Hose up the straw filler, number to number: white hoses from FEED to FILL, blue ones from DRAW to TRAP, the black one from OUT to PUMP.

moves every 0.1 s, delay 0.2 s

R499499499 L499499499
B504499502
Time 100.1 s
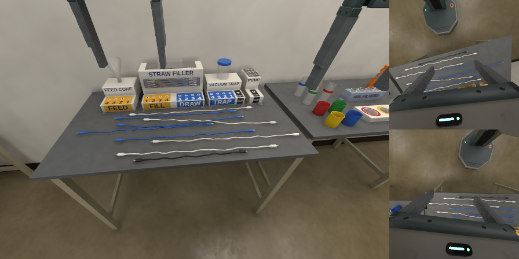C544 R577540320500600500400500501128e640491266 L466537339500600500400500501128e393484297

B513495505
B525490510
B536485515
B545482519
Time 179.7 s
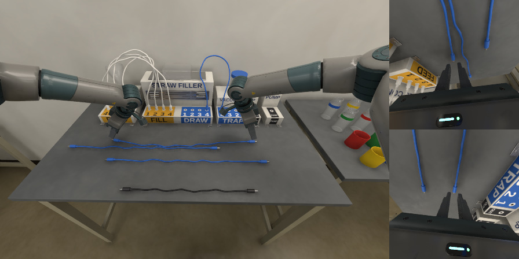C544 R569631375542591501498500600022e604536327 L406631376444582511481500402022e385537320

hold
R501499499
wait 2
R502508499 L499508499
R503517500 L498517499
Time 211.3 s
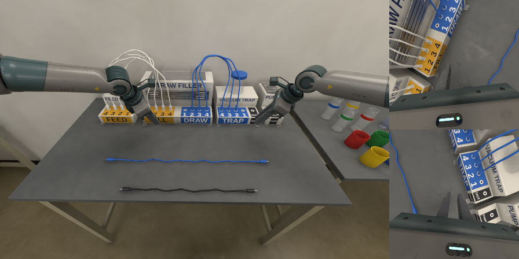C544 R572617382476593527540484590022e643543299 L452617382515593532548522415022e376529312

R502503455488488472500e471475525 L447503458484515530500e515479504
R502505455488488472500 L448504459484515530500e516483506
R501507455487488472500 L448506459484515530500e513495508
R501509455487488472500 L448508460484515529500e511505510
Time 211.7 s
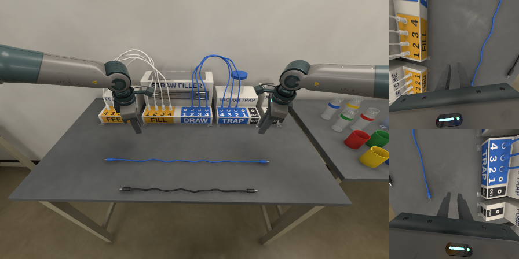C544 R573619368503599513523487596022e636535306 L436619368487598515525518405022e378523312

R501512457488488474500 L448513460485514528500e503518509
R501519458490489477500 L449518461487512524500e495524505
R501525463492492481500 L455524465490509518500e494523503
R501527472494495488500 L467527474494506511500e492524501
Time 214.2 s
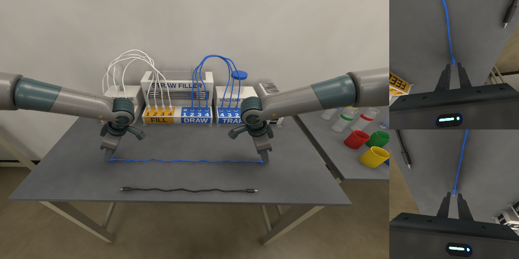C544 R575637347543590499501500600022e618539321 L410637348450587500500500400022e376538315

R500508499 L500509499501501500500e500511502
Le500508501
hold
R500502499500500500478 L500501499500500500478
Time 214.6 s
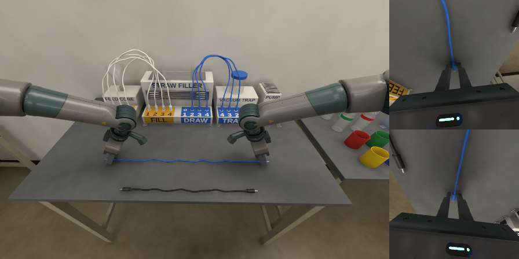C544 R575642347543590499501500600022e617542321 L409642348450587500500500400022e376542316

hold
hold
hold
hold
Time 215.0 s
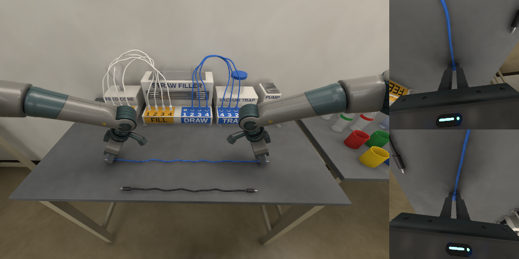C544 R575642347543590500501500600012e617542322 L410642348450587500499500400012e377542316

hold
R501489499 L500489500
R501474499 L500474500
R501454499500502501500e508471490 L501453499500497500500
R502440498500505502500e508464487 L502440497500493499500
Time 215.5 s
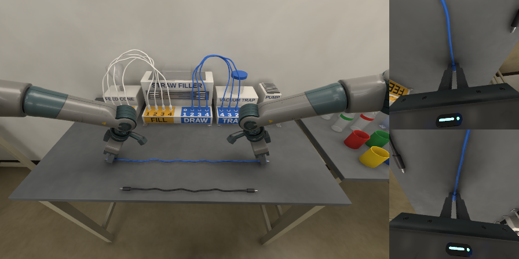C544 R575640347543590499501500600012e618540320 L410639348450587501499500400012e376540315

R504437498501512505500 L506437498500485495500
R505442500501518509500 L511442500501477490500
R505452503502522514500 L516452502502472486500
R503461505504523518500 L520460504504470483500
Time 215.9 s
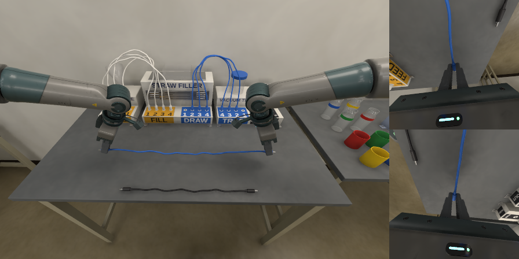C544 R576620347538593496512499599012e623529315 L411620348455589494513501401012e373531311

R502468506506523520500 L524467505507471481500
R499470507508522521500 L528471506509472479500e484494482
R497473508509522521500 L532474507512472479500
R495474510511521521500 L535475509514472480500
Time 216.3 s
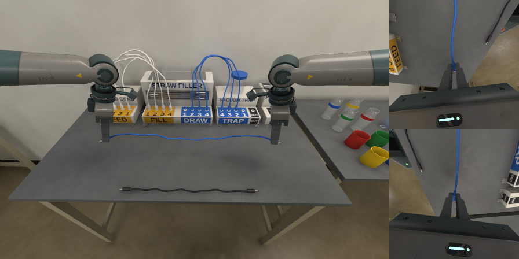C544 R577609349515599494537500593012e635527304 L419608350477597489545501411012e368528305

R493476511513521521500e530506467 L539476510515473480500
R492478512515521521500e529508466 L541477511517474481500
R491478513517519522500e529511464 L544478512520476481500
R491478514519516523500 L545479513522479481500
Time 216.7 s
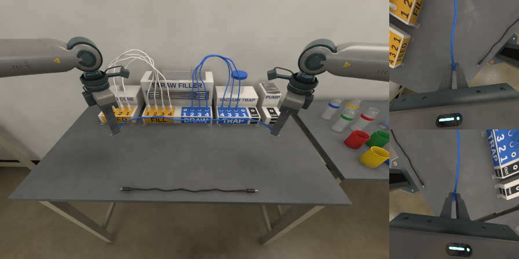C544 R574601353492599507559499581012e645529293 L431601354501600502571501430012e363526299

R495478516521511524500 L545479514525486480500
R500479517523506525500 L543480516527492479500
R503482518525503525500 L542482517529497479500
R503484519525501525500 L543484519529499480500
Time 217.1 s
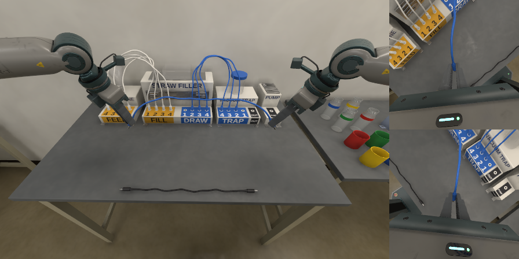C544 R572594358469590531571500571012e656536279 L445594359519593531584501445012e359528295

R501486524524501523500 L550486524528500481500e501520508
R499489531521500520500 L557489531524501484500e515518525
R498493544515500514500 L561494541517501488500e532511541
R497498555509500508500 L560499552510501493500
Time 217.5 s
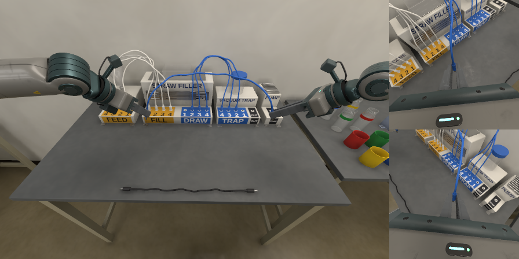C544 R573590367448567553571500570012e663546266 L461590368536573558585501447012e358534296

R494506563505500504500e481500546 L554507562506500496500
R491515567504501503500e476501553 L546515567504500498500
R488525568504501503500 L537525568505500497500
R488532568506501504500 L528532569507500496500e540534535
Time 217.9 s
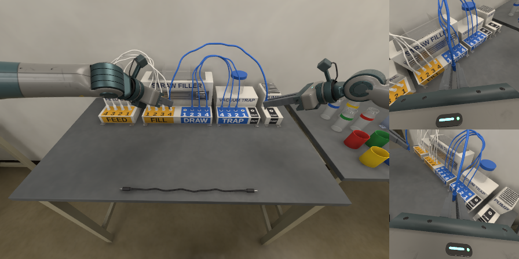C544 R571591386442558557571501571012e658547277 L479591386541565564584500446012e373536312

R489539568507501505500 L519540569508500495500e532545528
R492544567507501506500 L511545568509499495500e529548523
R495546560507501506500 L504547562509499495500
R498547551507501506500 L501547552508499496500
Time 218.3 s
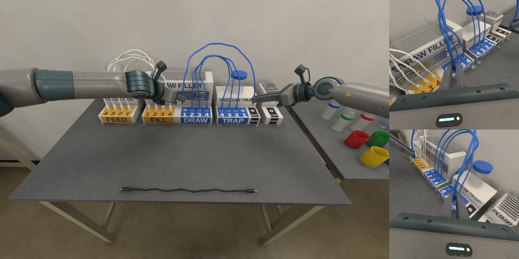C544 R568603409439551561571500570012e649556293 L488603409545558568584499446012e384548322

R500542535506501505500 L498542537506500497500
R500535521 L498534522505500498500
R499522508 L497523510
R499510502501500501500
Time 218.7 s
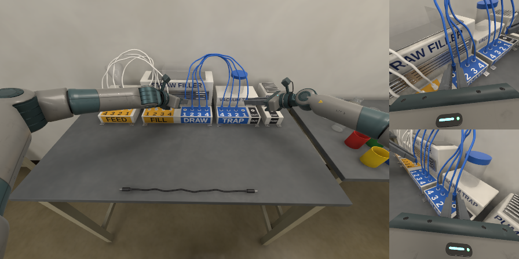C544 R567617422437543564571500570012e640574300 L488617423547551572584500446012e389563325

hold
hold
hold
hold
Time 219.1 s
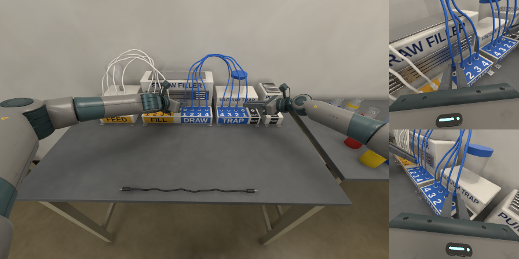C544 R567620424436542565571500570012e639577301 L488620424547550573584500446012e390566325

hold
hold
R498498499
R497497499 L499499499
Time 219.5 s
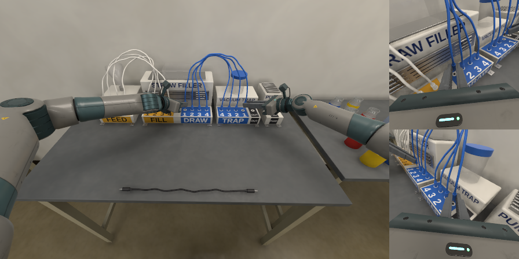C544 R567620424436542564571500570012e639577301 L488620424547550573584500446012e390566325

hold
hold
hold
L499498499
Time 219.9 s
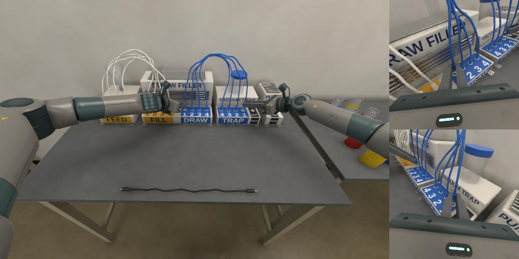C544 R567620424436542564571500570012e639577301 L488620424547550573584500446012e390566325

hold
hold
L499499499
hold
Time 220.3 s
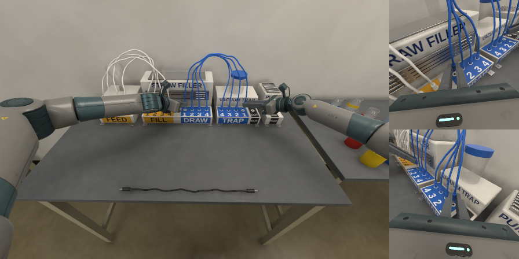C544 R567620424436542564571500570012e639577301 L488620424547550573584500446012e390566325

hold
hold
hold
R501502499 L498502499
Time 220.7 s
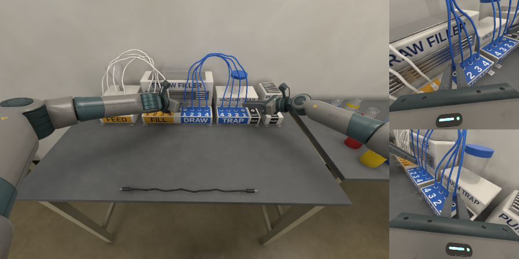C544 R567620424436542564571500570012e639577301 L488620424547550573584500446012e390566325

R502505500 L497505500
R501509500 L497509500
R500510499 L498511500e504507501
R499512499 L499512499e505505502
R499512499500500499500 L500512498499499500500e507505503
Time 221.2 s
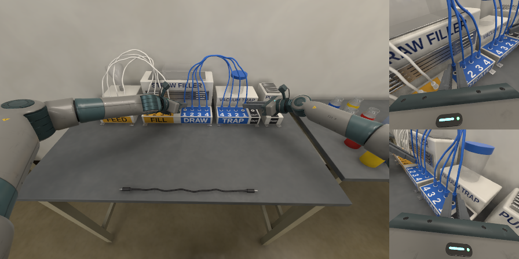C544 R567623424436542564571500570012e638579301 L487623425547550573584500446012e390568325

R499513499 L499513498
R499513498499500498500 L499513499498500501500
R499513499 L499513499
L499512499
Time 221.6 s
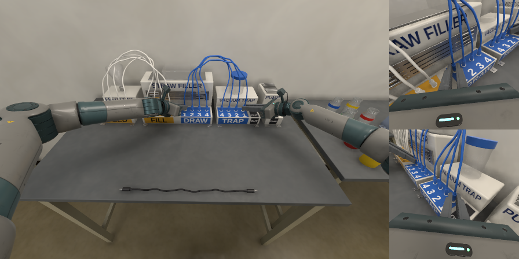C544 R568626425437542565571500570012e638582302 L487626425546550573584500446012e391571325

hold
hold
hold
hold
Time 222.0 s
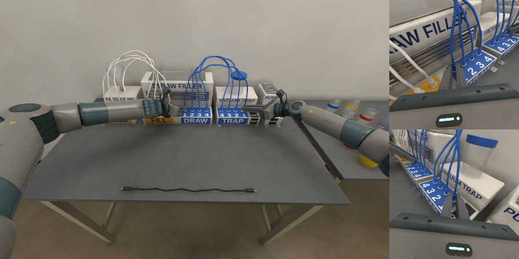C544 R568626425437542565571499570012e637582303 L487626426547550573584500446012e391571326

hold
hold
hold
R500516499497500497500 L500516499497499502500
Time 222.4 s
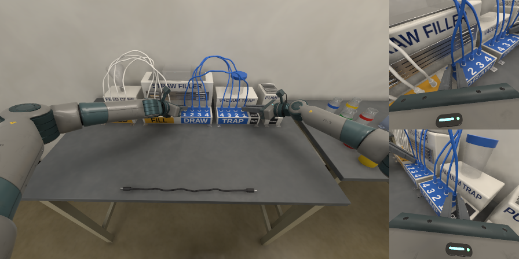C544 R568626425437542565571499570012e637582303 L487626426547550573584500446012e391571326

R500523499496500496500 L499523499496499503500
R500530499495500496500 L499530499494500503500
R500535499494500495500 L499535499493500504500
R500534499 L499536499
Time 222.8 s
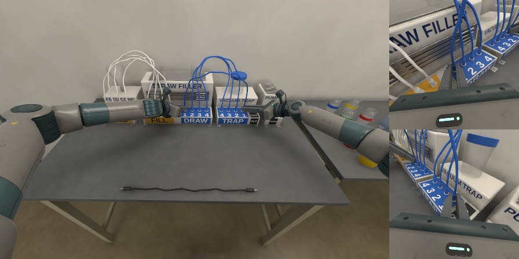C544 R568628426437543565572499570012e637583304 L488627427546550573584501446012e392572327

R500530498 L499530498
R500522498495499497500 L499522498495499503500
R500512499497499498500 L499512498496500501500e499494501
R500503499498499500500 L499504498498500500500e496495499
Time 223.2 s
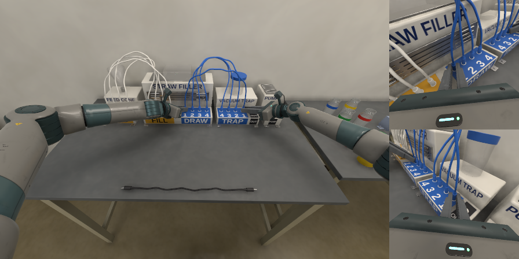C543 R568629427438543565572499569012e636584306 L488628428546550573584501446012e393573329

R500496499500500500500 L499497498500500500500e495496498
R500495499500500500500 L499496498
hold
hold
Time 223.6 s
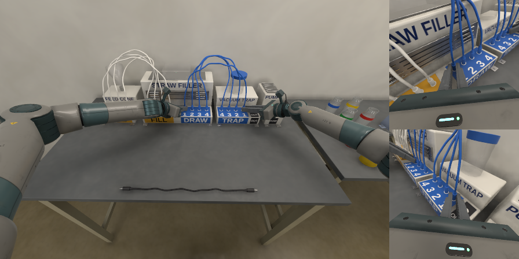C544 R567627425437543565571500570012e637582302 L487627425547550573584500446012e391571325

L499495498
L499495498501500499500
hold
hold
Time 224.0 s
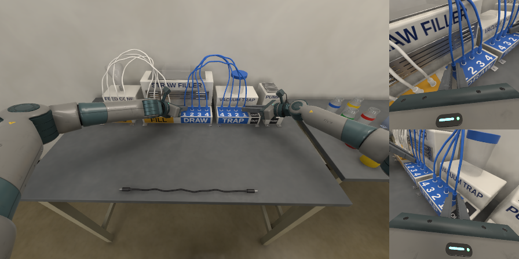C544 R567627424437543564571500570012e638581300 L487627424546551573584500446012e391570324

hold
hold
R499497498500500500500 L499498498500500500500
hold
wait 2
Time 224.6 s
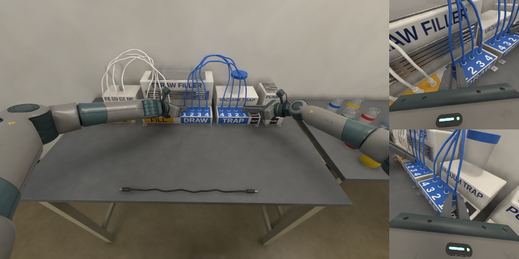C544 R567628424437544564571500570012e638581300 L487627424547551572584500446012e391570324

R499497498501500500510 L499498498501500500510
hold
hold
hold
